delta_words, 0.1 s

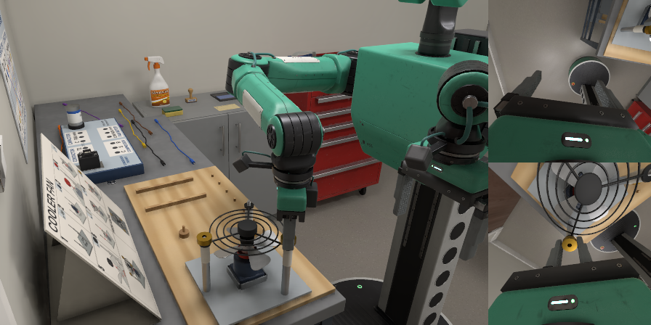R 86 444 582, 1 100 0, 11 0 99, 29. L 284 342 473, 0 100 0, -45 0 89, 110. Base. Camera 605, 0 44 90, 100 -1 0

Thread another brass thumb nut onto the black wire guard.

R down 2 tipaway 1 cw 27 close 29 L right 0 tipaway 0 B500500500
